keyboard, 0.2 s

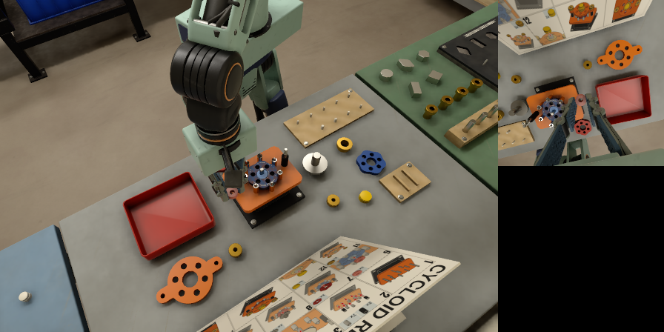R -57 533 288, 0 100 0, -86 0 -51, 23. Base. Camera 682, -3 85 53, 100 4 0

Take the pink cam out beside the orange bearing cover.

> a18 f31 s23 x23
